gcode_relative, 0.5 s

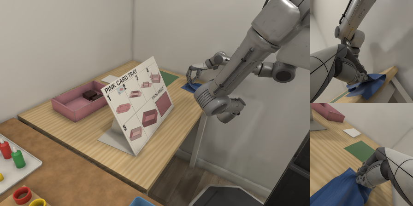R 616 -207 44, 13 18 -98, 89 42 19, 0, tips 17 43 135, 25 55 136, 7 55 135, -11 52 132. L 436 -207 42, 65 -57 -50, -38 32 -87, 0, tips 17 -41 135, 21 -55 136, 7 -53 136, -12 -52 131. Base. Camera -43 835 630, 57 -62 -54, -70 -71 7

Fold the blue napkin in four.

T1 G91 G1 X-3.5 Y1.1 Z-12.1 A-2.5 B0.1 C-0.5 S0.3
T2 G91 G1 X-4.1 Y3.0 Z-9.5
